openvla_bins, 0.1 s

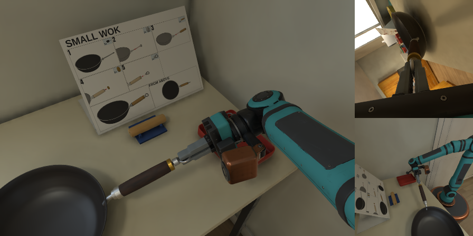R 17 91 609, -88 47 0, 37 69 63, 5. Camera 657, 3 -67 -74

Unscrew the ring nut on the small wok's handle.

128 128 128 160 111 128 1
